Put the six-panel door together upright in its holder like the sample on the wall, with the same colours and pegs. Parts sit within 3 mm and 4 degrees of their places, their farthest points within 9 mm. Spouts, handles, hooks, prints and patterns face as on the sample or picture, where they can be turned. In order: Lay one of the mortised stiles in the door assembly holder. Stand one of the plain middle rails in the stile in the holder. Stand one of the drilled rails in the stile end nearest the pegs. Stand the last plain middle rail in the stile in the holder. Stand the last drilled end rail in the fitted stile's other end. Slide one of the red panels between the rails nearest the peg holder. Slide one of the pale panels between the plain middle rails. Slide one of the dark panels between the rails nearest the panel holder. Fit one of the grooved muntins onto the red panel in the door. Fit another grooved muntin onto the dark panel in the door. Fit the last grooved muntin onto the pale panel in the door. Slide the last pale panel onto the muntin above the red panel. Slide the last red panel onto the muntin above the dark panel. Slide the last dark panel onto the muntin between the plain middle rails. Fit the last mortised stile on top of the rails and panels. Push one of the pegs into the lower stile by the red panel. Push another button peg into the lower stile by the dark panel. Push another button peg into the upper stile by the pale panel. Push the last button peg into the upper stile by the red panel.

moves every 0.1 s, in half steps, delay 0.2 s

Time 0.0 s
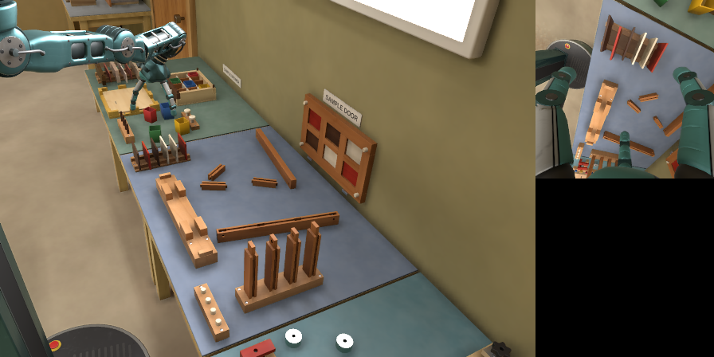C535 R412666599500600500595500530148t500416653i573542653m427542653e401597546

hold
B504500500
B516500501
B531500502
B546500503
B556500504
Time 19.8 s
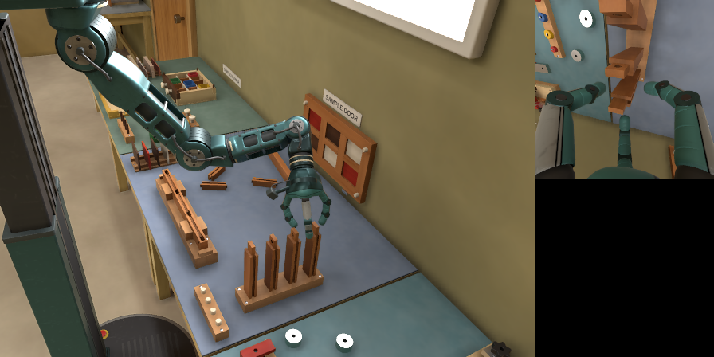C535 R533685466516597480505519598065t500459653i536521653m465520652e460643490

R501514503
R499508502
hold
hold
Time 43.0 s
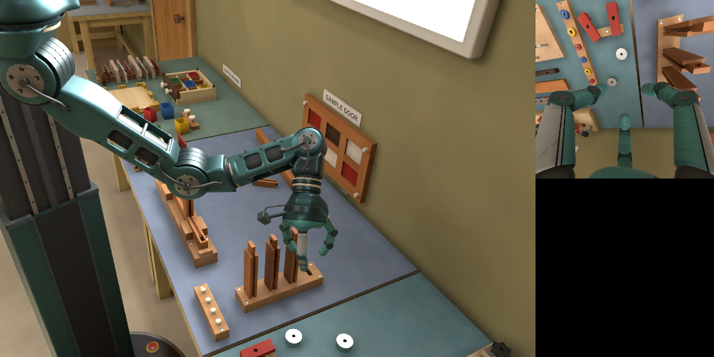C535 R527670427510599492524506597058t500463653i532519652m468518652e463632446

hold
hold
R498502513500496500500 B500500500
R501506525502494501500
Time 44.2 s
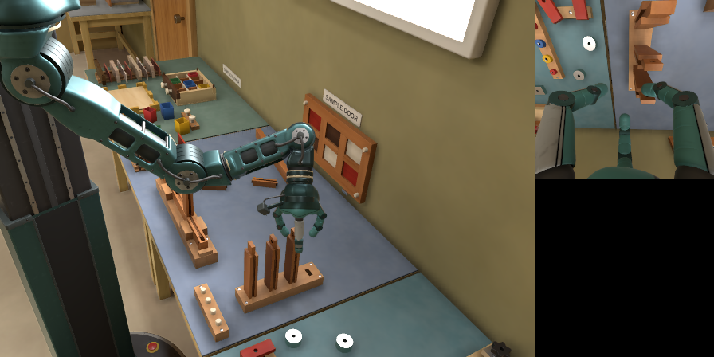C535 R525680451507600500507499600058t500463653i532519652m468518652e459635455

R490534515501502503500
R496520504
R500510500
R501508498
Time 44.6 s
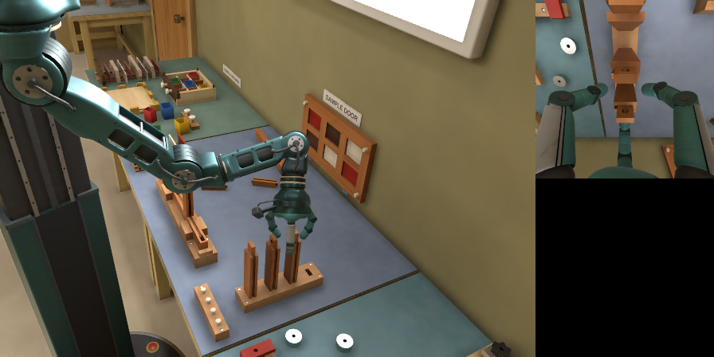C535 R521688458504600502507498600058t500463653i532519652m468518652e457637458

hold
hold
hold
R500522500
R500544500
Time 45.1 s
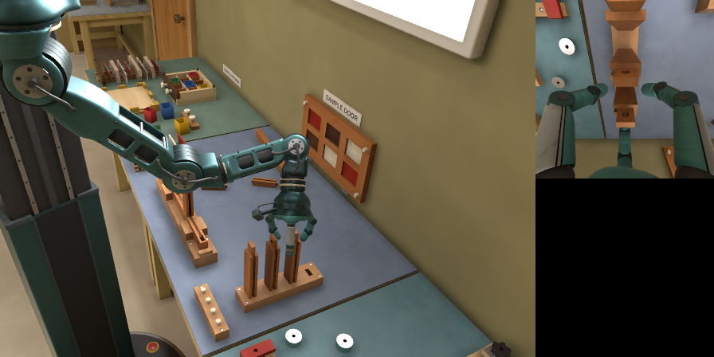C535 R521689458504600502507498600058t500463653i532519652m468518652e457637458

R497558501502500501500
R500556500
R500548500
R500534500
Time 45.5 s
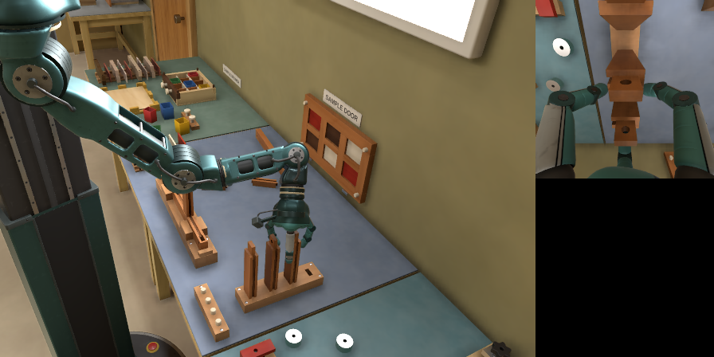C535 R521697458503600502507498600058t500463653i532519652m468518652e456638458

R500518500
hold
R500500500
hold
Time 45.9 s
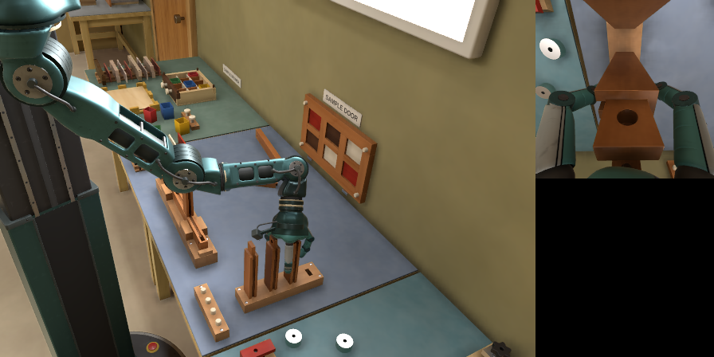C535 R521704458503600503507497600058t500463653i532519652m468518652e457637458

Rt500503500i498499500m502499500
Rt500505500i496498500m504498500
Rt500505500
Rt500505500i496498500m504498500
Rt500505500i496498500m504498500
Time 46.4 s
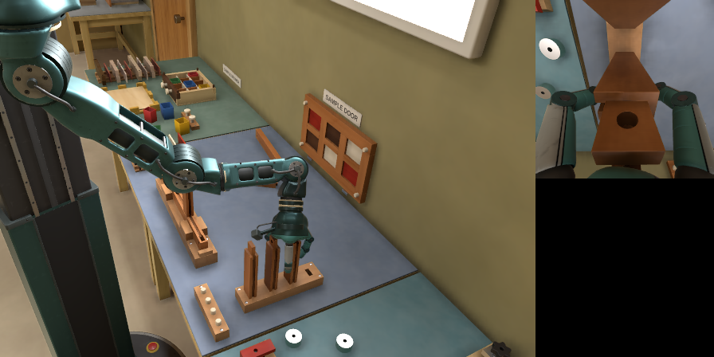C535 R521705458503600503507497600052t500466652i530517652m470517652e457637458

Rt500505500i496498500m504498500
Rt500505500i496498500m504498500
Rt500505500i496498500m504498500
Rt500505500i496498500m504498500
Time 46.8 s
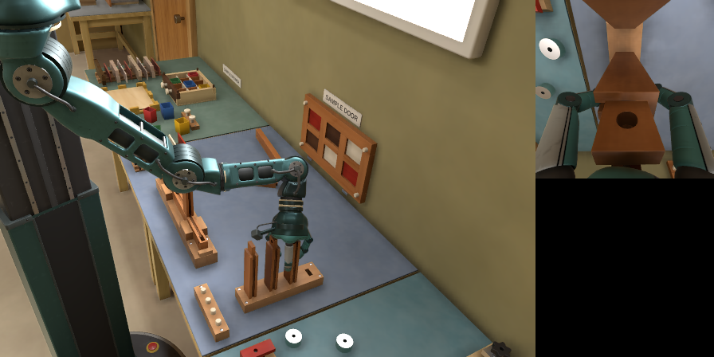C535 R521705458503600503507497600042t500472652i526515652m474515652e457637458

Rt500505500i496498500m504498500
Rt500505500i496498500m504498500
Rt500505500i496498500m504498500
Rt500499500i496498500m500500499
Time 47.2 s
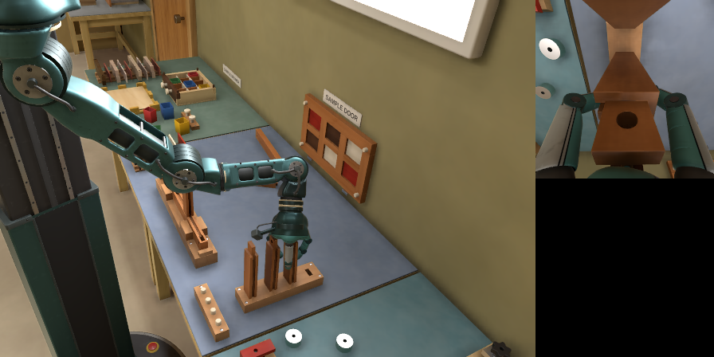C535 R521705458503600503507497600031t500478653i522512652m478513653e457637458

Ri496498500m500500499
Rt500507497i494497497m509495496
Rt500518492i482490489m522487489
Rt500527486i472484480m532481480
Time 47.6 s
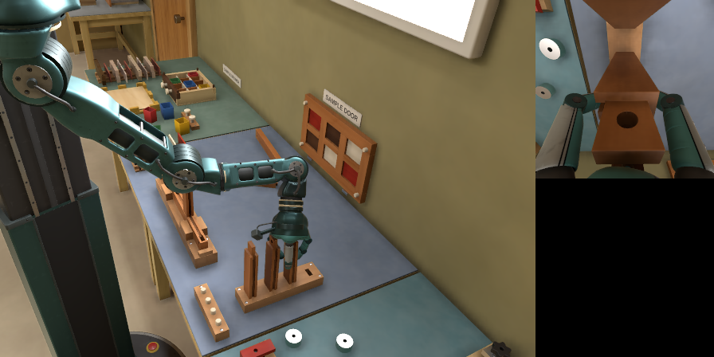C535 R521704458503600503507497600029t500478653i518511653m478513652e457637458

Rt500526485i472484480m535480476
R500496500
R498484499t500515490i480488484
R498470499i481489485
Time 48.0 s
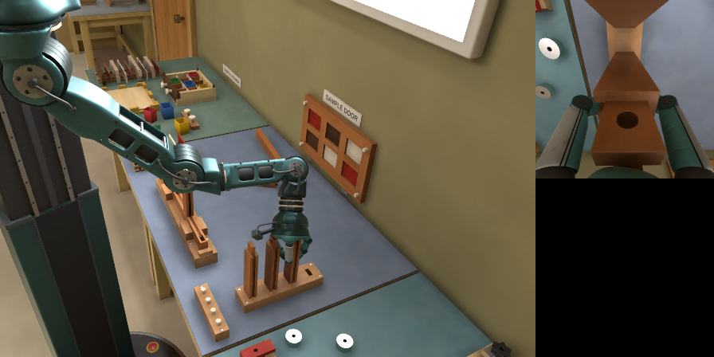C535 R521705458504600503507497600013t500493647i508505647m476514653e457637458

R498454499
R500446500
R498462499
hold
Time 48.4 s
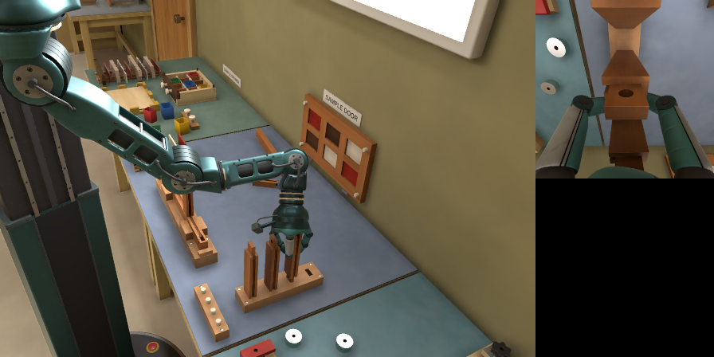C535 R521698458504600503507497600013t500493647i508504647m475514653e456638458

hold
hold
R504492502502502496500
R505484503505506489500
R510474507512512481500
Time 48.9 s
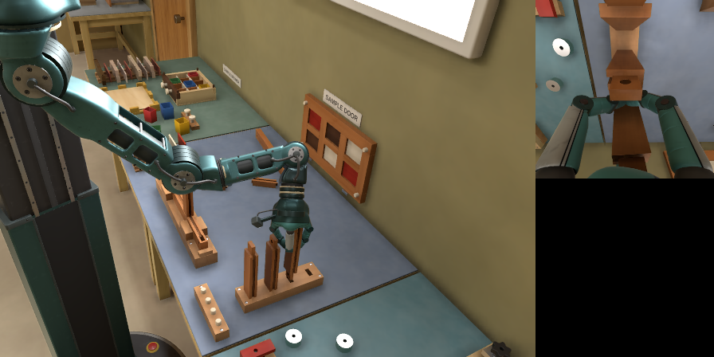C535 R521695458503600503507497600013t500493647i508504647m475514653e456638458

R510464512518518473500
R515446519525526463500
R513438522531532455500
R510436525535538453500
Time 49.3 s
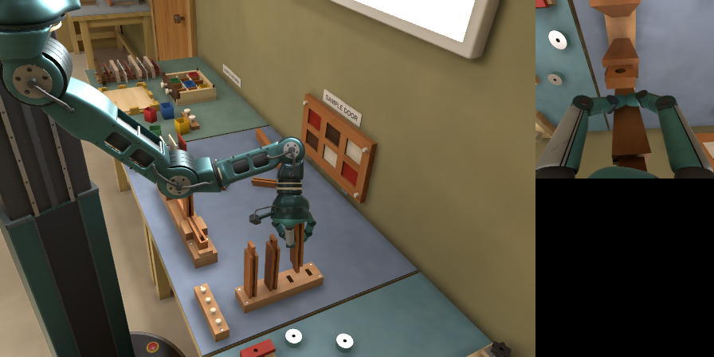C535 R523690459516598509514489598013t500493647i508504647m475514653e453641456

R500444527537542454500
R489452530538546456500
R480464530539548462500
R472476529542550470500
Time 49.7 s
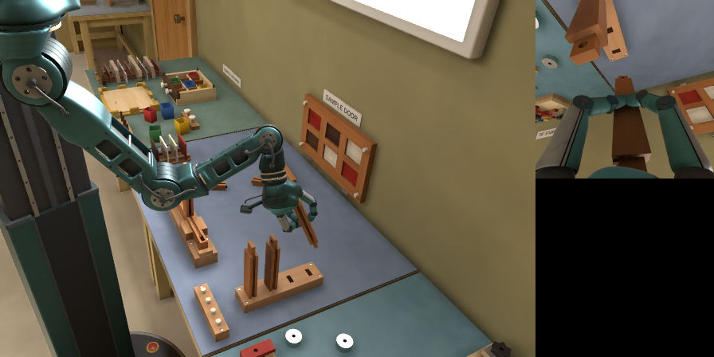C535 R526677465551584521530460587013t500493647i508504647m475514653e444648454

R464488527546554476500
R458500526546556485500
R454508524547558492500
R451512522547558496500
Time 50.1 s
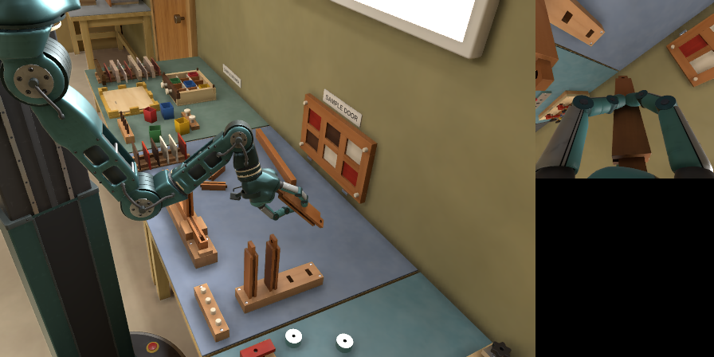C535 R522671471576563519543430557012t500493647i508504647m475514653e431655453

R447514521547558501500
R445514520546558507500
R444514519546558512500
R442514518545558513500
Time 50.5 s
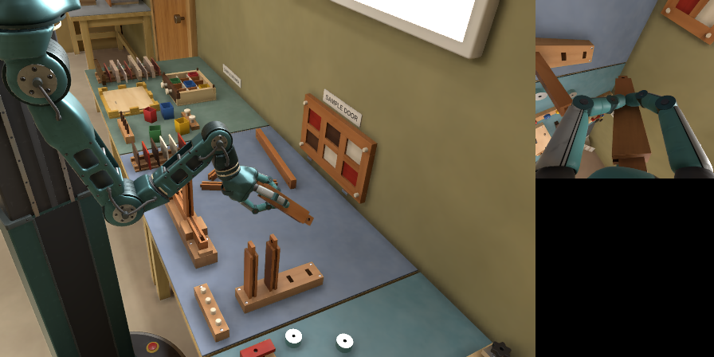C535 R512673476583555505555417511012t500493647i508504647m475514653e421659453

R442514518543558517500
R442510518541558521500
R440508517539558524500
R440508517538558526500
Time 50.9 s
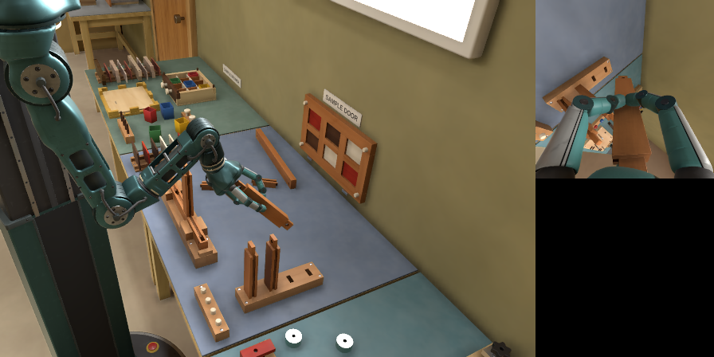C535 R500676479577563490556426463012t500493647i508504647m475514653e415660452

R441506515537558530500
R441504515535558533500
R442500513534556535500
R445500512530556538500
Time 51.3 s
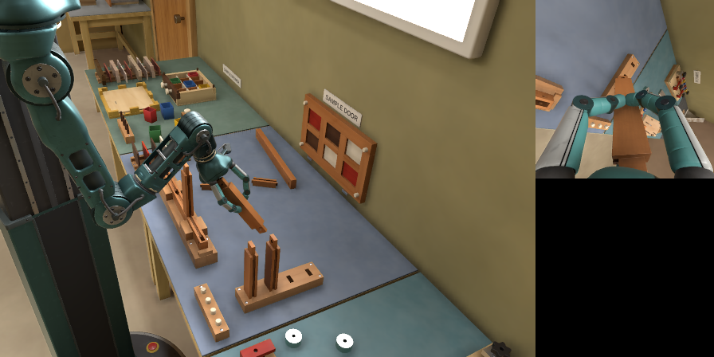C535 R487678483558580482544451425012t500493647i508504647m475514653e414660452

R445502511527556540500
R446504509523552543500
R450506506521546544500
R461512503512536539500
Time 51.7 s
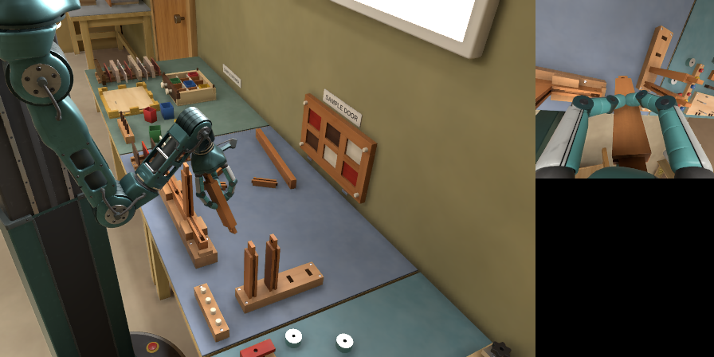C535 R474678486528595484518478404012t500493646i508504647m475514653e416660453

R473518500504524531500
R486520497502512519500
R494516499
R498512499
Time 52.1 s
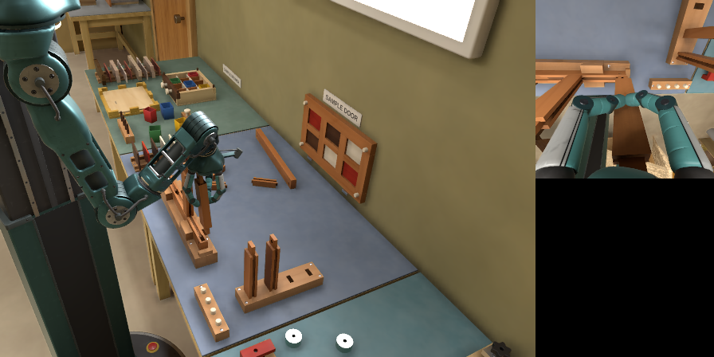C535 R465681487497599490496490401012t500493646i508504647m475514653e417660452

R500508500
hold
hold
hold
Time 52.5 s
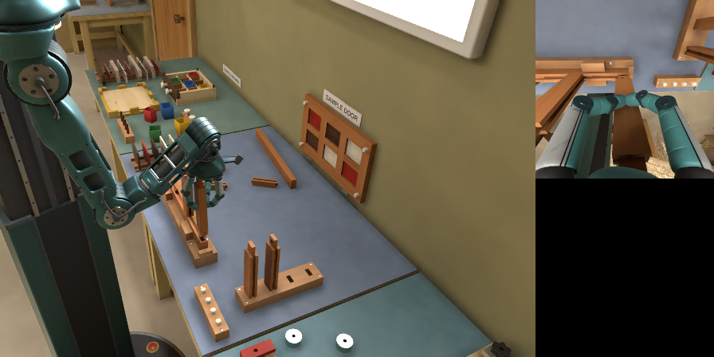C535 R464684487494599491495490401012t500493646i508504647m475514653e416660451

R500504500497498501500
R498508499
R498510499497498501500
R498512499
R498514499
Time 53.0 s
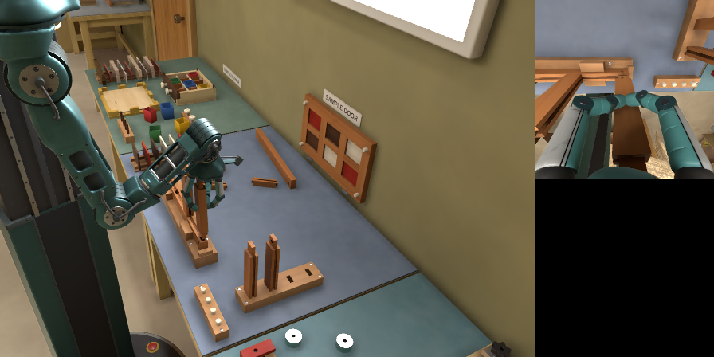C535 R464685487494599489496489401012t500493646i508504647m475514653e416660452

R500518500
R500520500
R500522500
R500520500
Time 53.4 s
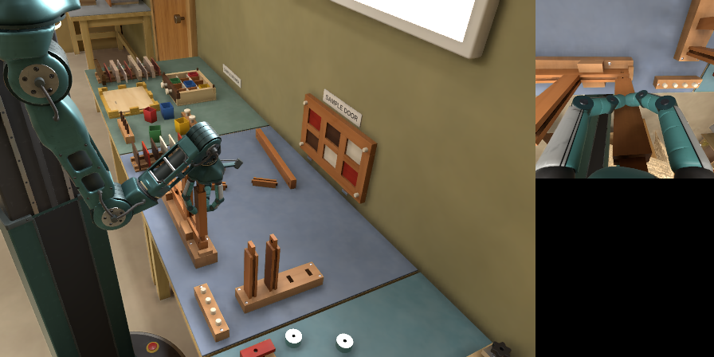C535 R464687487494599489496488401012t500494646i507504646m475514653e415660451

hold
R501510498
hold
hold
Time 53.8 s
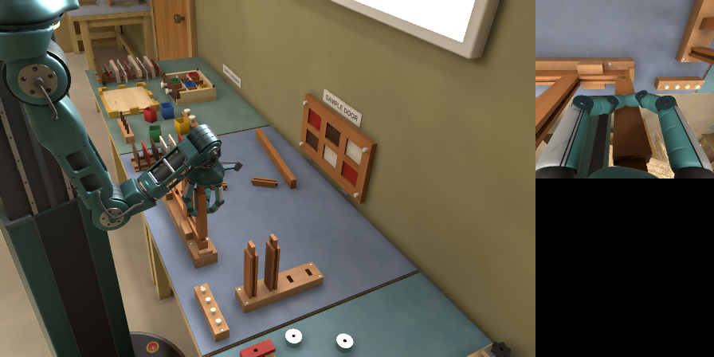C535 R464689487494599489496488401012t500494646i507504646m475514653e414660451

R499508497500500500500
R499510497
R500518500
R500528500
